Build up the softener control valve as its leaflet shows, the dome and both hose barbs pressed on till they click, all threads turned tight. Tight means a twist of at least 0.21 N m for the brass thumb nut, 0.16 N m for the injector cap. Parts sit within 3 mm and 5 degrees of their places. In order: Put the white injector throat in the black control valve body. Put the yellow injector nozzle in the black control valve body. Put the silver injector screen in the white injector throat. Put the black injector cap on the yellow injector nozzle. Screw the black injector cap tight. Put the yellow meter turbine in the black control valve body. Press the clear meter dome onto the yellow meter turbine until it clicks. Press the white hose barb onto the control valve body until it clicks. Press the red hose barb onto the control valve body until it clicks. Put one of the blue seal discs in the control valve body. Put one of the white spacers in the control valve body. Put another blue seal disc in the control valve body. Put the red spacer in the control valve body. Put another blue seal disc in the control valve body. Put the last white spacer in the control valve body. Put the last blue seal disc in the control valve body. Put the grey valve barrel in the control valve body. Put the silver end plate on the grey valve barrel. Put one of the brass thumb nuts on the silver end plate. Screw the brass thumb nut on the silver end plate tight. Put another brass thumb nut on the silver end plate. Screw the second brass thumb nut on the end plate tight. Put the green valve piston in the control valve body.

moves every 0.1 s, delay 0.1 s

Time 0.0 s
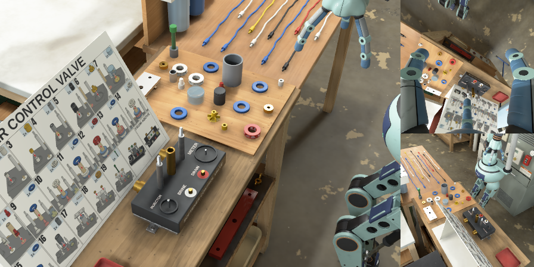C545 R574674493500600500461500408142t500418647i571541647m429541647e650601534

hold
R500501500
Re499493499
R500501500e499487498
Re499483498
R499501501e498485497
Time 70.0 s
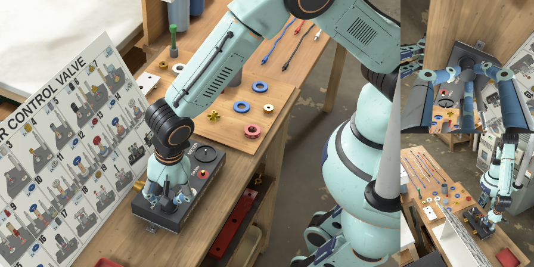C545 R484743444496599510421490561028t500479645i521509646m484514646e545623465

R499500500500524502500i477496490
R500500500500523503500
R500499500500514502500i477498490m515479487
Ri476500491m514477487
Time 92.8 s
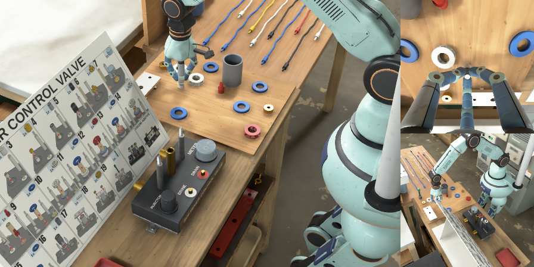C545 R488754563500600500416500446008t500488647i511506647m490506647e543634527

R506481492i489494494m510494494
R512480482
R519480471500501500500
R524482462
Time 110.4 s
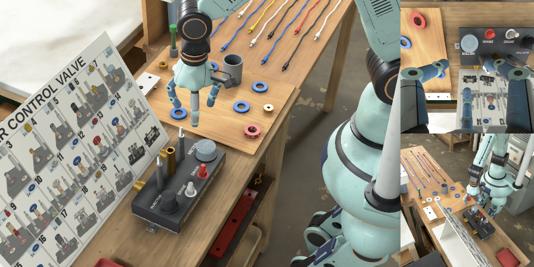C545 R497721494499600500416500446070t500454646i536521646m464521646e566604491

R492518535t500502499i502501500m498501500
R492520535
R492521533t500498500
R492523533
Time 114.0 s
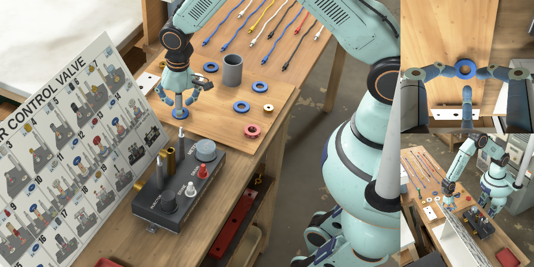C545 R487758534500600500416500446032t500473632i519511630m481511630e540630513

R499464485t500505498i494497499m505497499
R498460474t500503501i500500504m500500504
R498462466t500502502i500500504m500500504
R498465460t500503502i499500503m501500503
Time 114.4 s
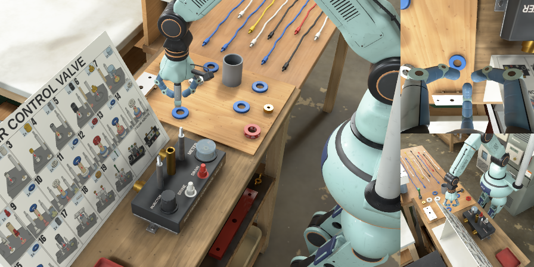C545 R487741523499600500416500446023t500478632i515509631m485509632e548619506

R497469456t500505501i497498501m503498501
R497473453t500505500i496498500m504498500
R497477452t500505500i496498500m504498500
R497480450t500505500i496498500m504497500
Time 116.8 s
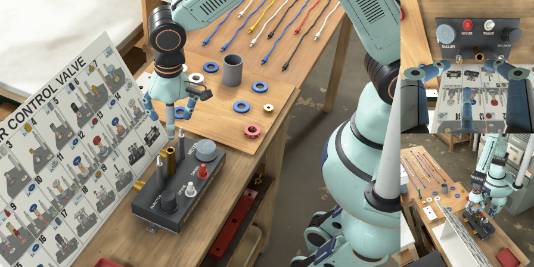C545 R485719481500600499416500445070t500457647i537522646m463521646e557609487

R502504535
R502508536
R502510536
R502513534
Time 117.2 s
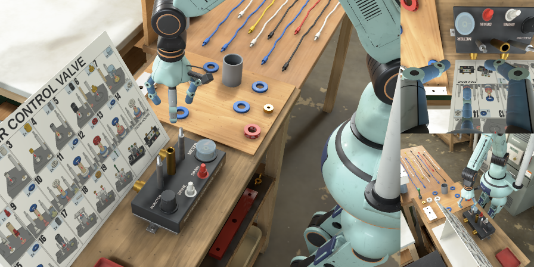C545 R485721497500600499416500445070t500457646i537522646m463521646e557609492

R501515533
R501517532
R502518532
R502520531501501501500
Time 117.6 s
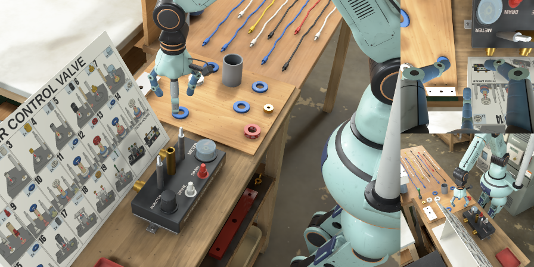C545 R486728511500600499416500445070t500457646i537522646m463521646e554612498

R502521530
R502523528
R501525527
R501527525
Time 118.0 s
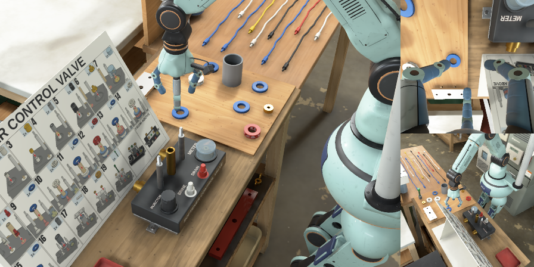C545 R487738524500600500416500446070t500457646i537522646m463521646e550617505

R501528522
R501527517
R501525512
R500520507
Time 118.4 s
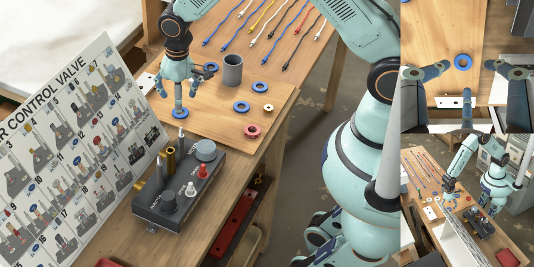C545 R487749532500600500416500446070t500457646i537522646m463521646e545624511

R500514503
R500507501
hold
hold
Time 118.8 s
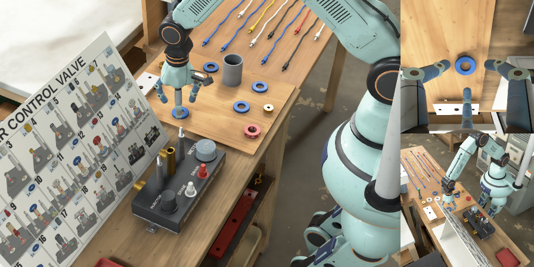C545 R487755534500600500416500446070t500457646i537522646m463521646e542628513

hold
R503509500t500504494i496498494m504498494
R505518501
R503519501500499500500t500504494i496498494m504498494
R501517500t500505494i496498494m504498494
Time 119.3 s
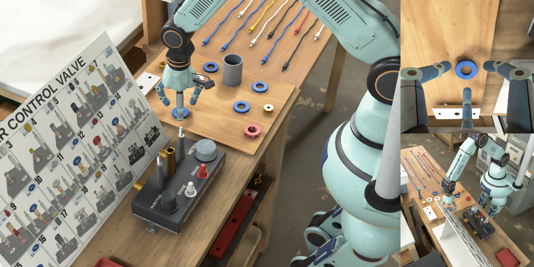C545 R488758534500600500416500446063t500460642i534520642m466520642e541629514

R499513500500500500500i496497494m504498494
R500510500i496497494m504498494
R500506500t500502498i496497496m504498496
Rt500502499i496498498m504497498
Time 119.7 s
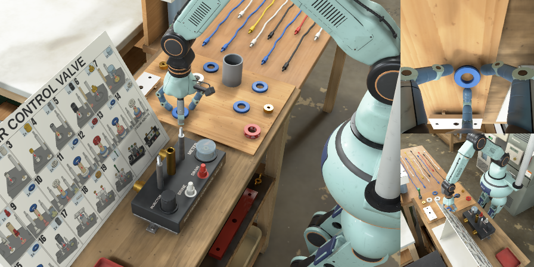C545 R489764534500600500416500445052t500465635i529517635m471517635e538633515

Rt500503498i496498499m504497499
Rt500504499i495497500m505497500
Rt500504500i499500500m500501500
Rt500500501i499500499m501500499
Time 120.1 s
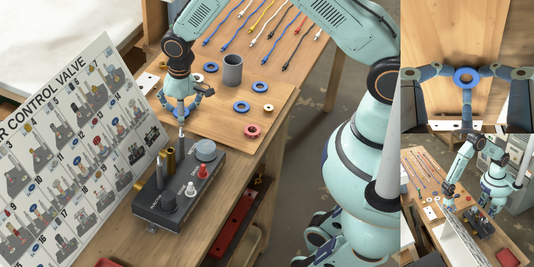C545 R488764534500600500416500445045t500467633i525514633m475514633e538633515

R500500500t500502501i496498498m504498498
R500497500t500504499i492495496m508495496
R500492500t500506499i491494496m509494496
R500485500t500506498
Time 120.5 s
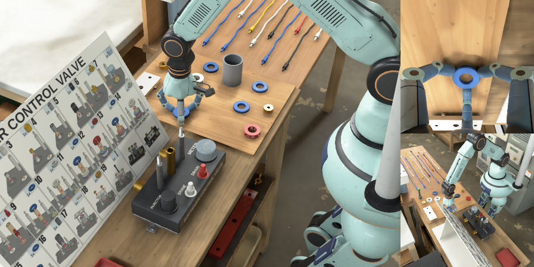C545 R488764534500600500416500445042t500468634i524514632m476513632e539632514

R500483500i492496496m508496496
R500487500t500506497
R499486498
R499475492
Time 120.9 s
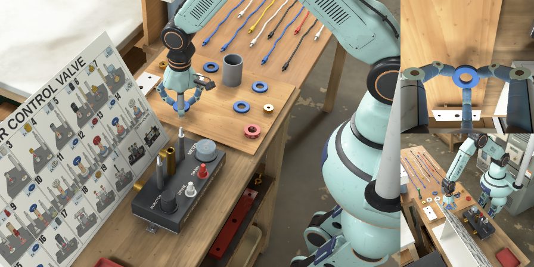C545 R488758534500600500416500445042t500468634i524513632m476513632e541629514

R499463484
R499460474
R498462465
R497465459
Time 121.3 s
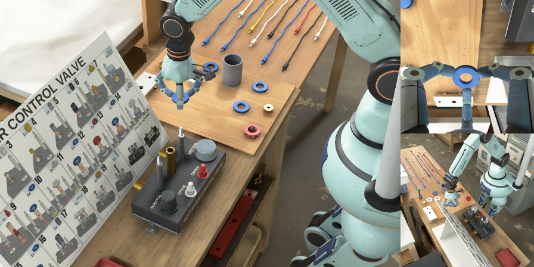C545 R488744527499600500416500446042t500469634i524514632m476513632e547620508

R497469455
R497473453
R496476452
R496480451
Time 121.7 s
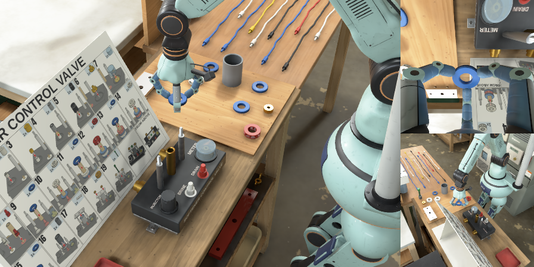C545 R487729506499600501416500446042t500469634i524514632m476513632e555612496

R496484449
R496490448
R496496450
R497506456
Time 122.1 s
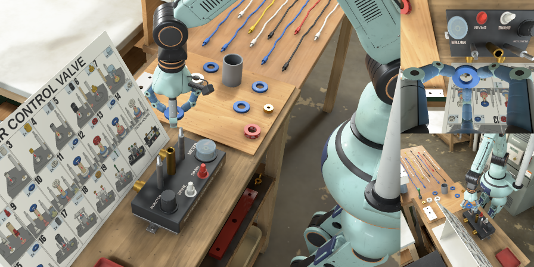C545 R485723483500600501416500446042t500469634i524514632m476513632e556610487

R498514467t500506497i493496497m507496497
R499519480
R499518490
R500510497499500500500
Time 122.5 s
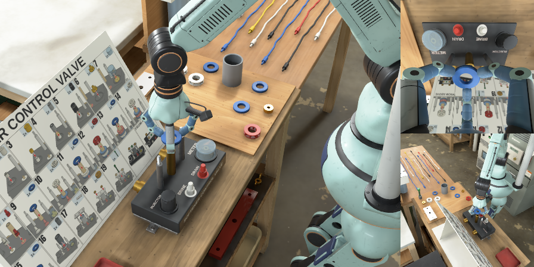C545 R484728471500600501416500446042t500469633i524514632m476513632e553613483

R500504500
hold
hold
R499504500
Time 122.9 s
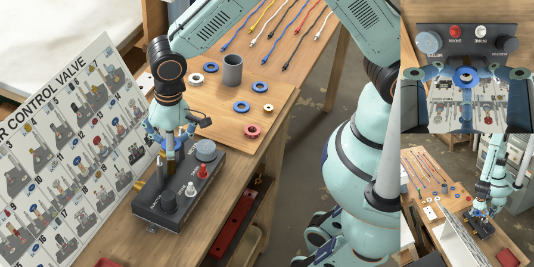C545 R484731471500600500416500445042t500469633i524514632m476513632e551614482

R498508500
R498508500
R499506500
R500505500
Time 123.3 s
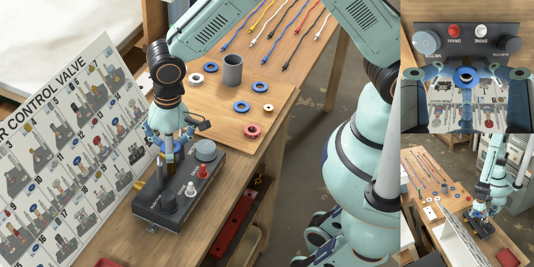C545 R484733471500600500416500446042t500469633i524514632m476513632e550615482

R500508500
R500515500
R500523500
R500531500
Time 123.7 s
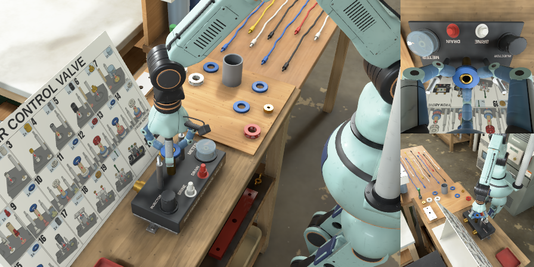C545 R484738471500600500416500446042t500469633i524514632m476513632e548617482

R500535500
R500530500
R500522500
R501513500
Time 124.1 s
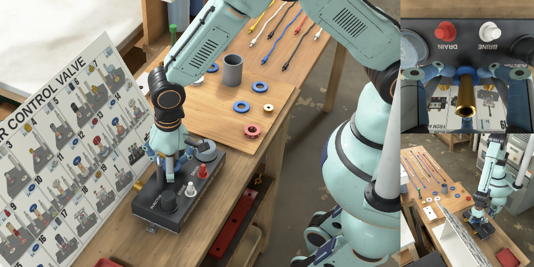C545 R484752471500600500416500446042t500469633i524514632m476513632e540625481

hold
hold
R500499500t500505498i495497498m505497498
R500498500t500502499i498499499m502499499
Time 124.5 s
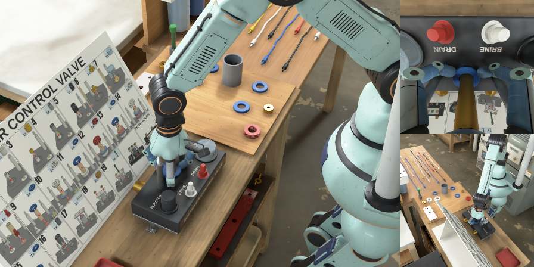C545 R484754471500600500416500446042t500469633i524514632m476513632e539625481

R500495500t500499501i501500500m499500500
R500492500t500497504i503501500m497501500
R500485500t500495507i504502502m496502502
R500477500t500486512i513508513m487508513
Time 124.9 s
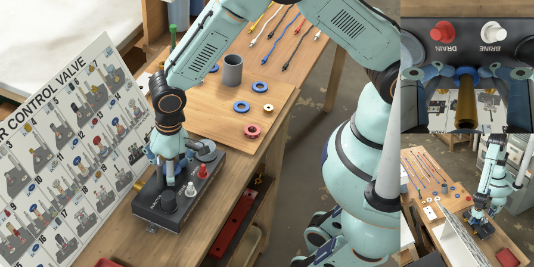C545 R484752471500600500416500446045t500467634i526515633m475514633e540624481

R500470500t500491509i511507512m489507512
R500465501t500495505i507505509
R503465503500501500500i501501502m499501502
R506468507500502500500t500499500
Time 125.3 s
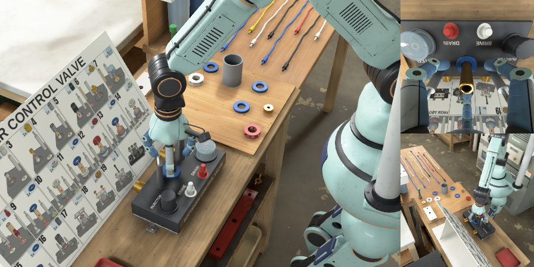C545 R484740471500600500416499445071t500457645i537522645m463521644e547618482

R512472514500504499500t500500499
R518476521500506499500
R523482528500509500500
R527487535500511500500
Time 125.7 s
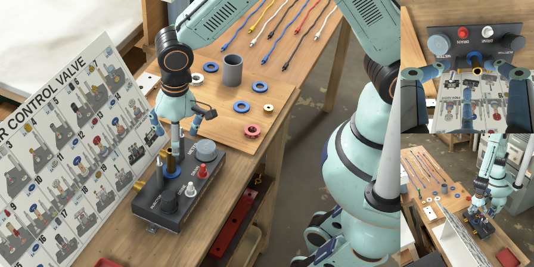C545 R490726478499600499412499452069t500458645i537522645m463521645e559608487

R528493541500512499500
R526497545501513499500
R523501546501514499500
R521505548500514499500
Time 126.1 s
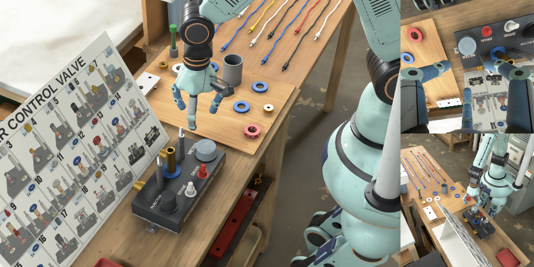C545 R500724494499600499406499467069t500458645i537522645m463521645e566604492

R517508550500514500500
R513510550501514500500
R509512550501514499500
R505514551501514499500
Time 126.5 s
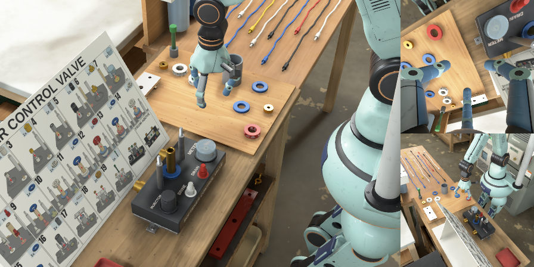C545 R508727515499600499401499487069t500458645i537522645m463521645e569604500

R501516550501514500500
R498517550501514500500
R494518550501513500500
R491520549501512500500
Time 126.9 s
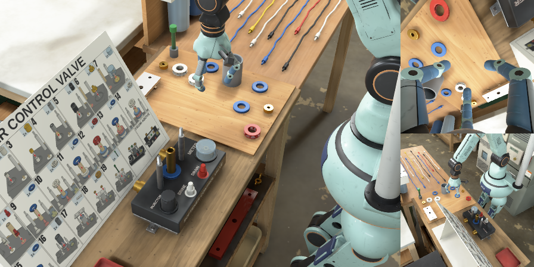C545 R509733537500600499400500509069t500458645i537522645m463521645e564609510

R488522547501512500500
R486523545501512500500
R484525542501511500500
R484526538501510500500
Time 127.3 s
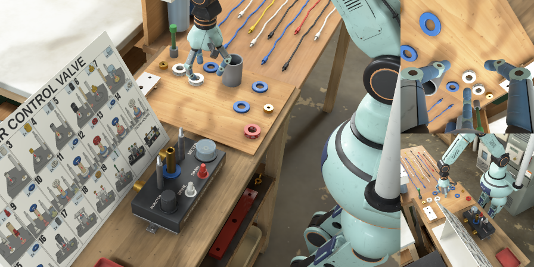C545 R504742558500600499404500527069t500458645i537522645m463521645e555619522

R488524527501507500500
R492520514501503501500
R496512506501501501500
hold
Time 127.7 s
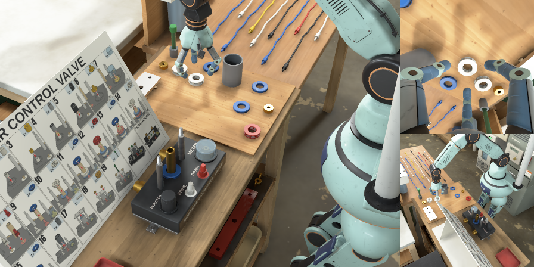C545 R499752570500600499407501537069t500458645i537522645m463521645e549630531

hold
R500500499
R500502499t500503496i496497494m504497494
R500510500t500505494
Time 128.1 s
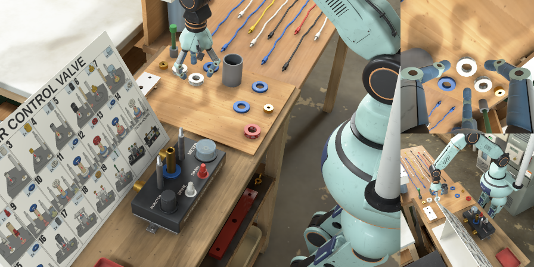C545 R499753570500600500407500537069t500458645i537522645m463521645e549631531

R501518500501501500500i496497494m504498494
R501520500t500505494i496498494m504498494
R500517500i496498494m504498494
R500514500i496498495m504498495
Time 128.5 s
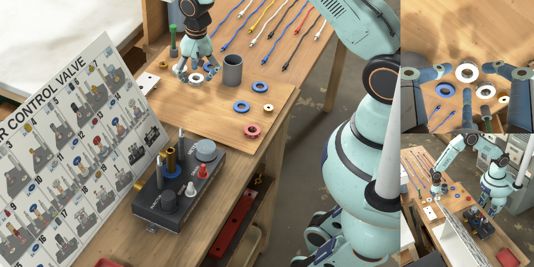C545 R499760570500600500407500538057t500463639i531518638m469518638e547634532

R500510500t500501498i496498497m504498497
R500506500t500502498i496498499m504498499
Rt500503497i496498499
Rt500504499i495497500m504497500
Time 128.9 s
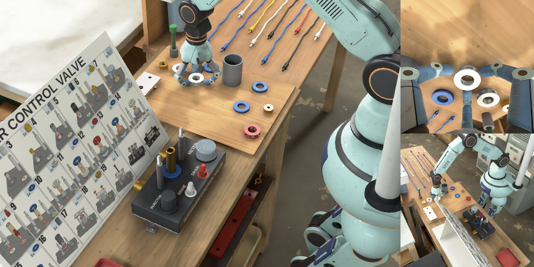C545 R500764570500600500407500538047t500466634i526515633m474515633e545637533

Rt500504499i495497500m504497500
R500499500t500499501i499499500m501500500
R500496500t500502500i497498498m504498498
R500492500t500505499i494496496m507497496
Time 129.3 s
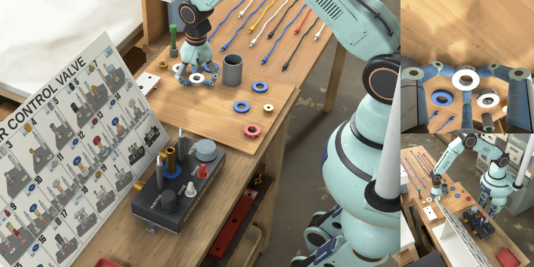C545 R499764570500600501407500538043t500468634i524514634m476514633e545637533

R500486500t500507497i492495495m509495495
R500482498500499500500m508496496
R498477489500497500500
R497473478499494500500
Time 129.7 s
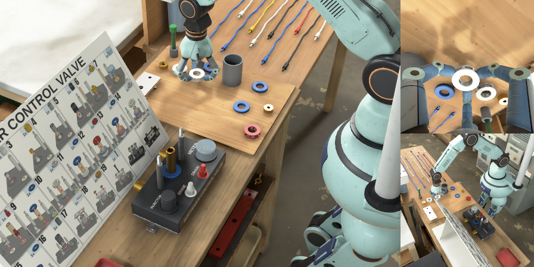C545 R499757569500600501407500537041t500469633i523513632m477513632e548632530

R495471466500491500500
R493472459500489500500
R492474454500487500500
R492476453499487499500
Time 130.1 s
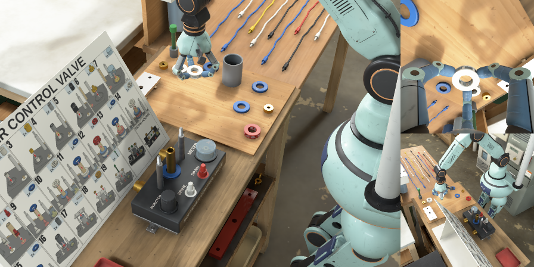C545 R497745554499600501403499523041t500469633i523513632m477513632e551621519

R492478452499487499500
R492479452499486500500
R492480451499486500500
R492481450500487500500
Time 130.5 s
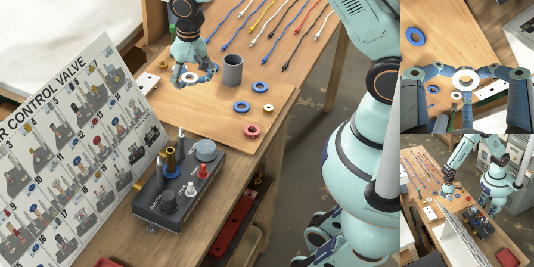C545 R494737536500600501400499505041t500469633i523513632m477513632e554616510

R492482450500486500500
R492483450499486500500
R492485450499486499500
R491487449499486499500
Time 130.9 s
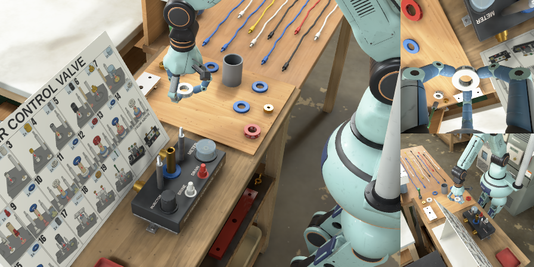C545 R490728511499600501402500482041t500469633i523513632m477513632e557610497

R491489449499486500500
R491491448499486500500
R492495448499486500500
R492500450499486500500
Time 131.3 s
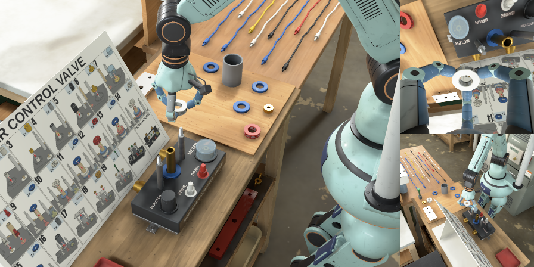C545 R487724489500600501408500462041t500469633i523513632m477513632e557610489

R493507458499488500500m506496497
R495514468500491500500
R496518480500494500500
R498518490499497500500
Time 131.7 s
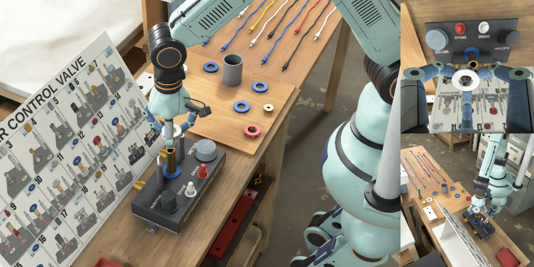C545 R484726473500600501415501448041t500469633i523513632m477513632e553612483

R499512497
hold
R500500500
hold
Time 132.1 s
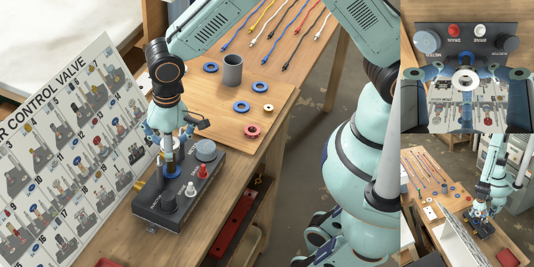C545 R484732470500600500416500446041t500469633i523513632m477513632e550615482

hold
R500503500
R501505500
R501506500501499500500
R500506501
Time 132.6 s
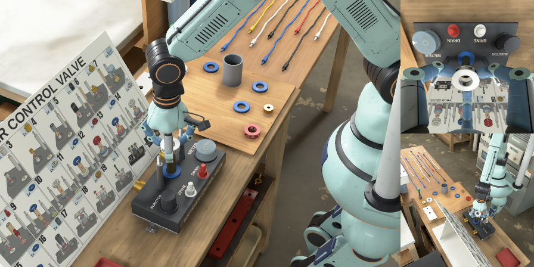C545 R484733470500600500416500446041t500469633i523513632m477513632e550615482

R500506500500500500500
R500507500
R500513500
R500521500
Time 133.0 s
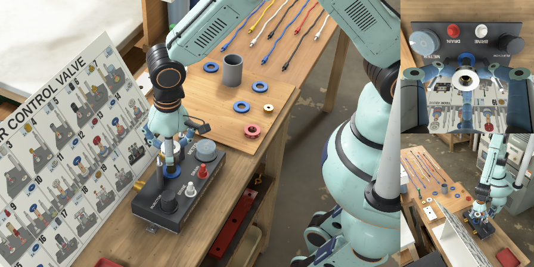C545 R484736470500600501416500445041t500469633i523513632m477513632e548617481

R500528500t500506496i494496497
R500531500
R500527500
R500520500
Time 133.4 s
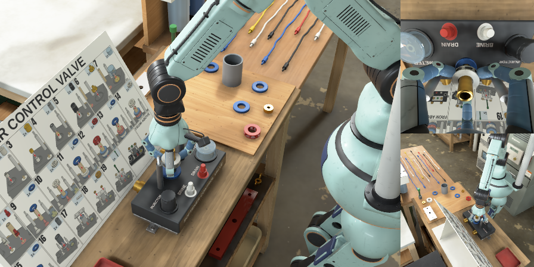C545 R484747470500600501416501445041t500469632i523513632m477513632e543621481

R500510500
R500503500
hold
hold
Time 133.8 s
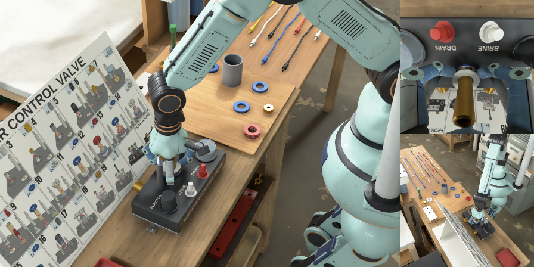C545 R484752470500600501416500445041t500469632i523513632m477513632e540624480

R500499500t500503499i497498499m503498499
R500498500t500499500i499500500m501500500
R500497500t500498503i502501500m498501500
R500496500t500498504i503502500m497502500
R500492500
